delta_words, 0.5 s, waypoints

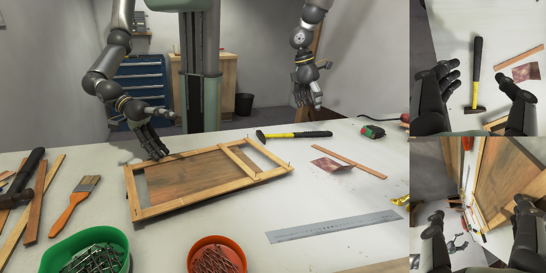R -113 265 538, 78 41 -47, -35 91 21, 126, tips 0 -76 145, 23 74 147, 0 76 146, -23 74 147. L 391 241 752, 29 95 -11, 6 -13 -99, 67, tips 0 43 145, 23 -41 147, 0 -41 147, -23 -40 147. Camera 371, 0 44 90, 100 1 0

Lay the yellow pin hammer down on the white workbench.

R up 15 tipnear 1 tipleft 1t500500500i500501500m500498501r500500500 L left 13 up 14 away 5 tipnear 3 tipright 9 open 1t500500500i500500500m500501500r500500500
